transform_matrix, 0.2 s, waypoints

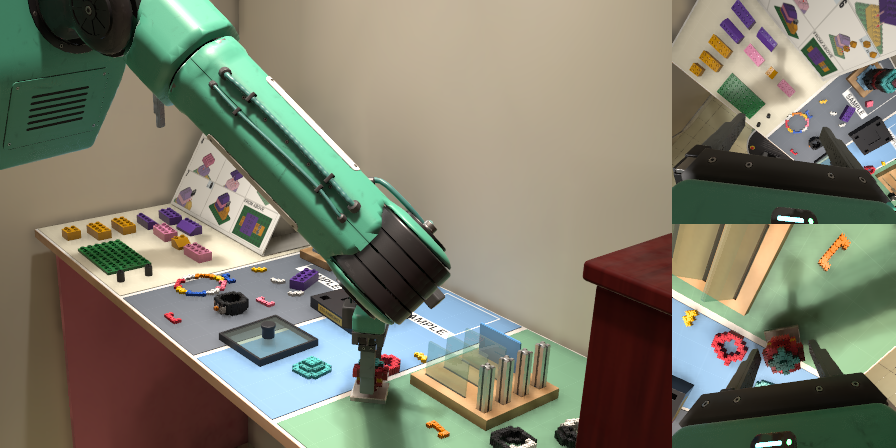R 414 -363 38, 0 0 -100, -91 -41 0, 71. L 659 241 291, 0 0 -100, 29 -96 0, 110. Base. Camera -616 -992 709, 78 53 -34, 57 -82 2
right matrix: 0.414 -0.910 0.004 0.414 -0.910 -0.414 0.003 -0.363 -0.001 -0.005 -1.000 0.038; gripper: 0.071
left matrix: 0.956 0.294 0.004 0.659 0.294 -0.956 -0.003 0.241 0.003 0.004 -1.000 0.291; gripper: 0.110
base: 0.000 0.000 0.000

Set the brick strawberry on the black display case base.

right matrix: 0.413 -0.911 0.005 0.414 -0.911 -0.413 0.002 -0.363 0.000 -0.006 -1.000 0.038; gripper: 0.066
